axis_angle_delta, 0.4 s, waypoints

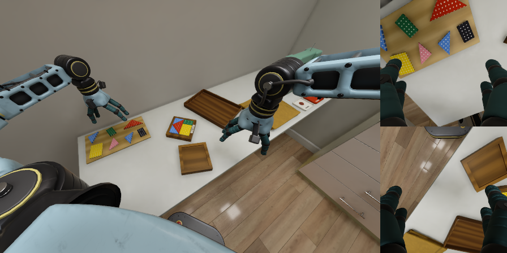R 410 -42 245, 0 0 -100, 0 100 0, 112, tips 19 -66 131, 19 66 131, -19 66 131, -19 -66 131. L 357 511 192, 2 -5 -100, 44 -90 5, 112, tips 19 66 131, 19 -66 131, -19 -66 131, -19 66 131. Base. Camera 124 32 597, 60 24 -76, 38 -92 0

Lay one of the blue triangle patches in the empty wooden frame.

right position: 0.0 0.0 0.0
left position: 1.4 -0.2 -3.5; rotation: 0.91 0.30 0.28 3.2
base: 0.0 0.0 0.0
